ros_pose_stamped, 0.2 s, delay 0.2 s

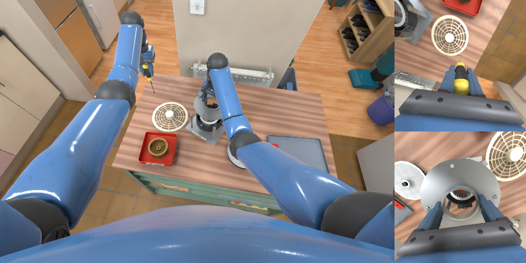R 627 -85 203, -1 0 -100, 55 83 -1, 83. L 739 214 289, 0 0 -100, 1 100 0, 27. Base. Head -1 61. Camera 98 -1 873, 49 -1 -87, -2 -100 0
right_pose: {position: {x: 0.6274, y: -0.0851, z: 0.2030}, orientation: {x: -0.289, y: -0.957, z: 0.003, w: 0.005}}
right_gripper: {position: 0.0827}
left_pose: {position: {x: 0.7386, y: 0.2139, z: 0.2895}, orientation: {x: 0.007, y: 1.000, z: 0.000, w: 0.000}}
left_gripper: {position: 0.0267}
base: {forward: 0.0000, left: 0.0000, turn_left: 0.000}
head: {pan: -0.019, tilt: 1.061}

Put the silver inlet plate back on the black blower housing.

right_pose: {position: {x: 0.6282, y: -0.0767, z: 0.1639}, orientation: {x: -0.305, y: -0.952, z: 0.001, w: 0.000}}
right_gripper: {position: 0.0728}
left_pose: {position: {x: 0.7379, y: 0.2140, z: 0.2902}, orientation: {x: 0.007, y: 1.000, z: -0.001, w: 0.000}}
left_gripper: {position: 0.0003}
base: {forward: 0.0001, left: 0.0000, turn_left: 0.000}
